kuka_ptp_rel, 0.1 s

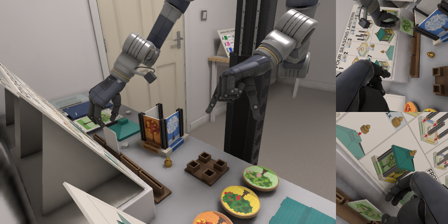R joints 26 38 -67 85 -2 -83 39, 553 -148 926, -1 -29 -96, 100 -5 0, 22, tips 15 28 124, 24 65 126, 6 65 125, -10 41 65, -21 39 60. L joints 5 -15 6 129 32 -72 -71, 390 179 985, 44 16 -89, -57 81 -13, 71, tips 15 13 123, 15 -104 124, 6 -44 74, -10 -40 66, -22 -40 59. Torso joints 684. Base. Camera 814 391 1204, -63 -65 -42, -69 72 -6

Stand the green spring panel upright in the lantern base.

R: PTP_REL {A1 0.28, A2 -0.73, A3 -0.37, A4 -0.51, A5 -0.62, A6 0.94, A7 0.24}
R: GRIP(19.8)
R: SET_thumb({thumb_x -0.2, thumb_y 2.0, thumb_z 0.0})
R: SET_index({index_x 0.0, index_y -2.1, index_z 0.0})
R: SET_middle({middle_x 0.0, middle_y -1.1, middle_z 0.0})
L: GRIP(71.1)
